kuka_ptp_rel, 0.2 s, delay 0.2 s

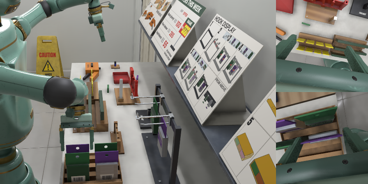R joints 103 40 -120 128 -138 112 -38, 346 -247 130, 0 -42 -91, -100 -1 0, 93. L joints 121 72 -94 104 134 -117 71, 467 402 363, 26 0 -97, 0 -100 0, 110. Torso joints 360. Base. Camera 398 -1288 856, 14 89 -43, 99 -14 4

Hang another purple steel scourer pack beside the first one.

R: PTP_REL {A1 0.01, A2 0.05, A3 -0.04, A4 -0.03, A5 -0.01, A6 -0.02, A7 -0.06}
R: GRIP(90.2)
